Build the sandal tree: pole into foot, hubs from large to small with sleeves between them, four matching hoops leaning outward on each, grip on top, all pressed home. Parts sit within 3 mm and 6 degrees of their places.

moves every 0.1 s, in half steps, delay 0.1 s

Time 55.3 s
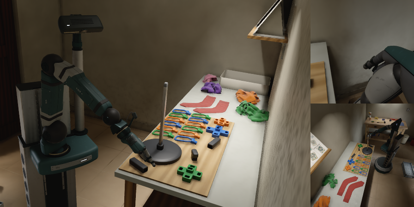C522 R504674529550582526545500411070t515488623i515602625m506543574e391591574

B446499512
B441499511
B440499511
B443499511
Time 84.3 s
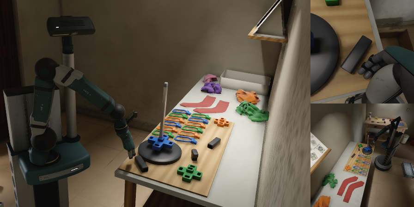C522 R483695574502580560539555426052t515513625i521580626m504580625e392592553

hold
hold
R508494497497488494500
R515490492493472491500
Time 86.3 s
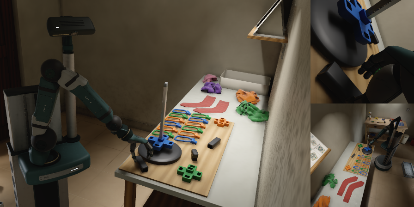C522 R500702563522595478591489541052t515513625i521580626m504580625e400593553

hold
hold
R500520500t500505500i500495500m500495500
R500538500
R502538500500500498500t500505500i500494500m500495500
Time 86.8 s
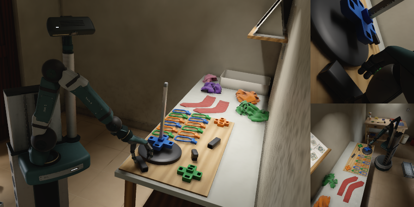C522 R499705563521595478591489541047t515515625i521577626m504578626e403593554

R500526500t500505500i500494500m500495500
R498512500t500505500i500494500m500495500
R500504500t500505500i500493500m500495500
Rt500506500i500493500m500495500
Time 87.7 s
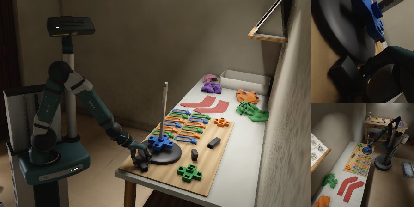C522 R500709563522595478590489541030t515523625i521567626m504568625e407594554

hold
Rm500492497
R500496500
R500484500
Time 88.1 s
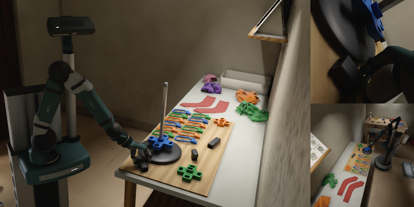C522 R500709563522595478590489541029t515524624i521567626m504568625e406594554

R500466500
R506444501496496496500
R512424501491490489500
R520410502484484480500
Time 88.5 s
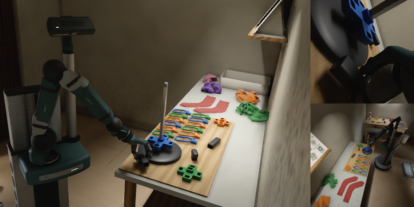C522 R501698563527593475588487545029t515524624i521567626m504568625e398592553

R528404503479478470500
R531402505474478467500
R527400507474478467500
R521400510474480467500
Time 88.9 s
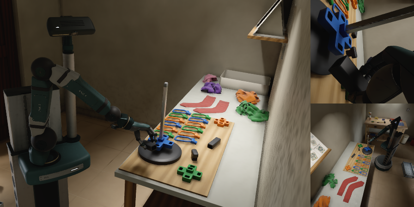C522 R508676564552579466575477562028t515524624i521567626m504568625e387591552

R517402510476484466500
R515400510478486466500
R513400513478486466500
R512400517478488468500
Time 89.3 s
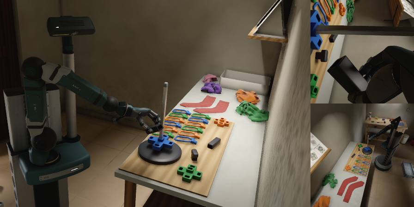C522 R512653566573556461561472574028t515524624i521567626m504568625e378591551

R510400519479488470500
R509400523479490470500
R507402525481490470500
R507404529481490472500
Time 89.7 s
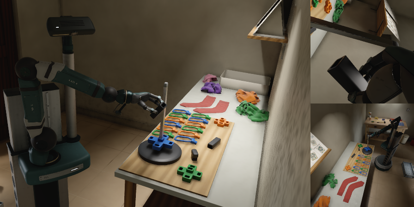C522 R515630571586532461548472583028t515524624i521567626m504568625e374592550

R508404533479490472500
R506406540477490472500
R507410546477490472500
R510416555475490471500
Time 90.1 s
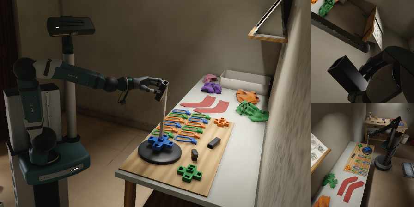C522 R517608579593507464537478590028t515524624i521567626m504568625e373592549

R513422563471492471500
R516440573467492471500
R516460577465492474500
R515490563474494481500
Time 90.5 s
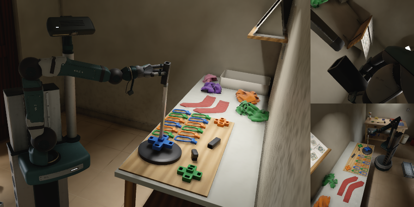C522 R520594594593479471528494596028t515524624i521567626m504568625e381591550

R508512539485496488500
R502514518491498493500
R499506508
hold
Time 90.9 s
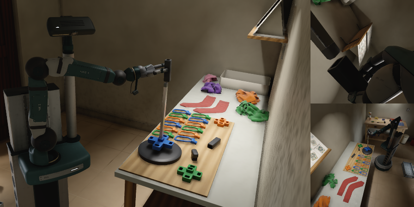C522 R522595599592471474527500596028t515524624i521567626m504568625e384591552

hold
R498508500503498506500
R498516498507498509500
R498518498
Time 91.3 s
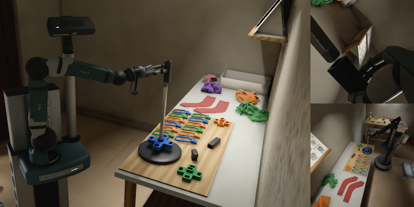C522 R521597599593475474526499597028t515524624i521567626m504568625e384591552

R500516500
R500510500
R500506500500500502500
hold
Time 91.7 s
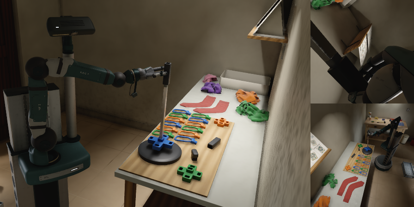C522 R521600599594476474526498597028t515524624i521567626m504568625e384591552

hold
R500522500
R500550500
R500578500
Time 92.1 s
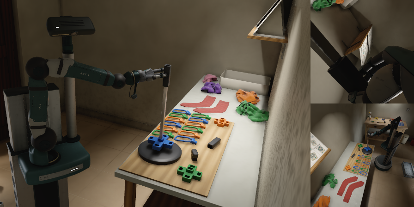C522 R522605599594477474526498597028t515524624i521567626m504568625e385591552

R500598500
R500606500
R500606500
R500606500
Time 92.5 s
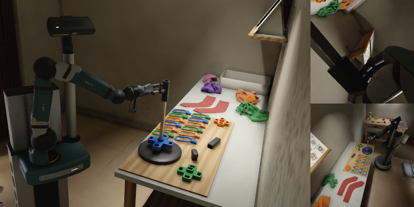C522 R521628599594476474526498597028t515524624i521567626m504568625e394592556

R500606500
R500606500
R500608500
R500608500
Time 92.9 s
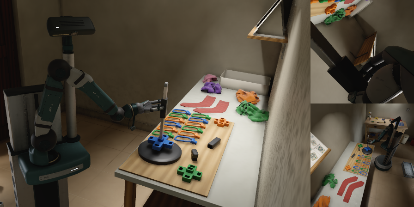C522 R521651600594476475526498597028t515524624i521567626m504568625e408595562

R500604500
R500592498
R500576498
R500554500
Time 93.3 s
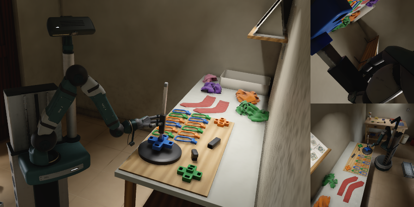C522 R521671599594476474526498597028t515524624i521567626m504568625e424603568

R500536500
R500518500
hold
hold
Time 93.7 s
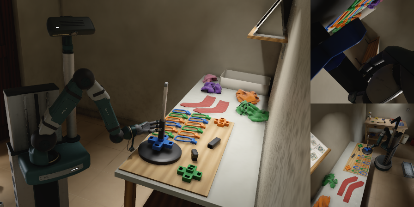C522 R521676599594476474526498597029t514524625i521567626m504568625e428606570

Rt501514497i499490497m501496499
Rt501500500i500499500m500499500
Rt500498500i500502500m500502500
Rt500496500i500504500m500504500
Rt501491500i500512500m500511500
Rt501491499i500512499m500510500
Rt501495500i500508500m500506500
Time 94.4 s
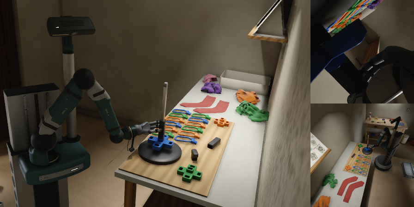C522 R521676599594476474526498597044t515517625i521575626m504576625e428606570

Rt500499500i500502500
hold
hold
R500498500
R500496500
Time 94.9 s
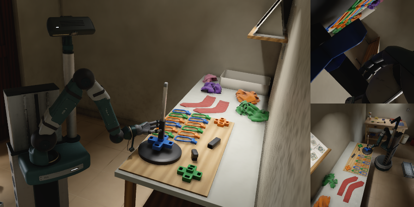C522 R521676599594476475526498597051t515514624i521580626m504579625e428605570

hold
hold
R488502503500498500500
R471506507500496500500
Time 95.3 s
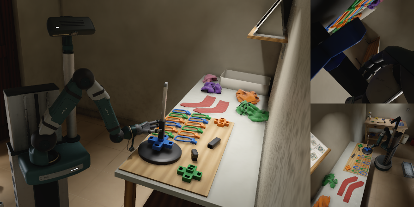C522 R521676600594477475525498597051t515514624i521580626m504579625e427605570

R459510509500494500500
R455512511500494500500
R465508508
R484504504
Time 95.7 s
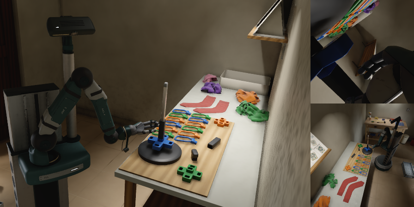C522 R512678602595477479522498598051t515514624i521580626m504579625e425604571

hold
R500500500500500500500
hold
Ri500501500
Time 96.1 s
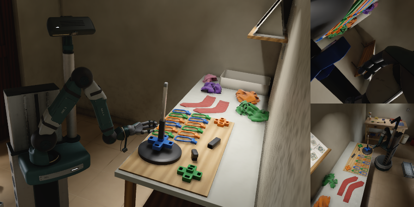C522 R511678602595477479521499598051t515514624i521580626m504579625e425604571

Rt500494501i499507501m500491497
Rt500485501i497517501m501474481
Rt500478499i495519499m502467462
Rt500480498i495517497m502476457
Ri497509497m501490470
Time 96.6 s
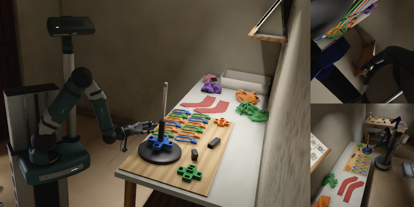C522 R512678602595477479521499598062t515496625i517598626m505548596e425604571

Rm501498489
Rm500500495
hold
R498500496501500508500t500515501i500488501m500500498
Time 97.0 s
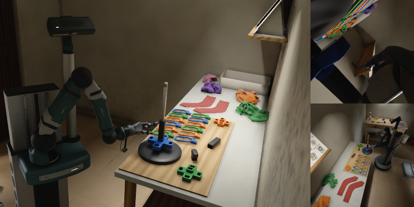C522 R512678602595477479521499598071t515488623i515605624m506544576e425604571

R491504491506498521500t500517502i500489502
R482506482514500537500t500515501i500487501
R477510472520502554500t500512500i500488500
R476510462525508562500t500505500i500489500
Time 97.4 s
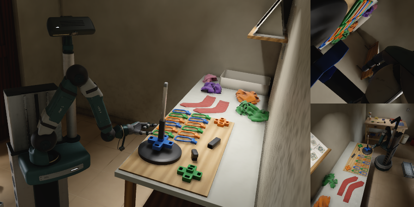C522 R509681599598498478522496598048t515505625i515591626m506543575e414598565

R479510454529514563500t500506500i500492500
R488512445535522559500t500504500
R501510436538530552500t500506500i500495500m500500499
R522508427543538544500t500502500i500499500m500500499
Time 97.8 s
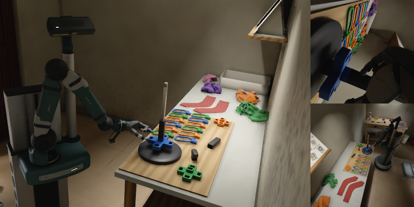C522 R505685588584546472538486591036t515512625i515581626m506543574e398592556

R546504423548544533500t501506499i501491499m500500499
R564504425549546527500t500499500i500501500m500500501
R577504427551546523500m500500501
R585506432551546521500
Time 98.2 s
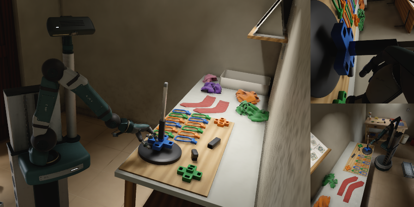C522 R515687573559575471570470565030t515515624i516577626m506543574e404594555

R590508440551546521500
R591510446551546523500
R589512450551546523500
R590516454549546523500
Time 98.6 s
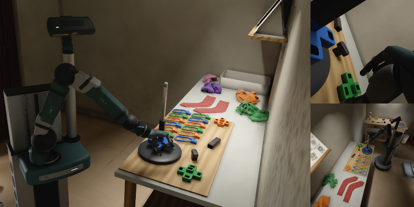C522 R533689561537592487591467524034t515513625i515580626m506543575e419599553

R588518458547546525500
R584524463545546525500
R579528469543546526500
R564532477535540522500
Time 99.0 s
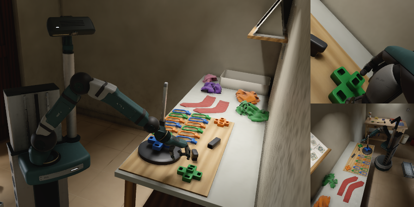C522 R551694554517598512597485481034t515513625i515580626m506543575e436609550

R543532485524528516500
R523524489513516509500
hold
hold
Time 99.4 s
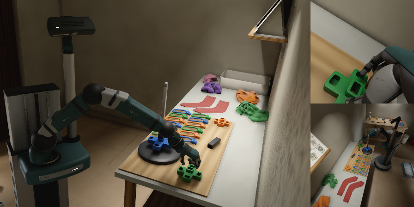C522 R559700552510596525593500462034t515513625i515580626m506543575e444616549

hold
R502512500t500506500i500495500
R502524500
R502524500i500495500
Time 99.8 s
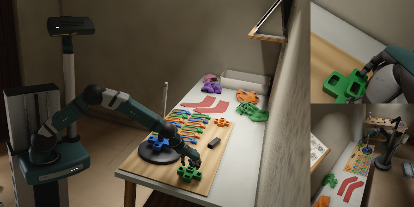C522 R559701552510596525593500463030t515516625i515578626m506543575e445617549

R500518500t500504500i500494500
Rt500504500i500494500
Rt500504500i500494500
R500500500t500505500i500494500
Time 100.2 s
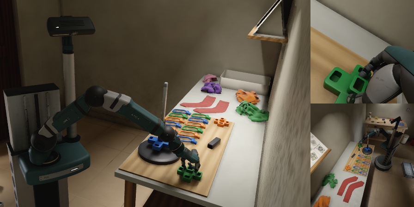C522 R559705552510596525593500463021t515521625i515571626m506543575e446617549

Rt500505500i500494500
Rt500502499i500496499
Rt501507498i501492497m500500498
Rt501512497i502488496m500500497
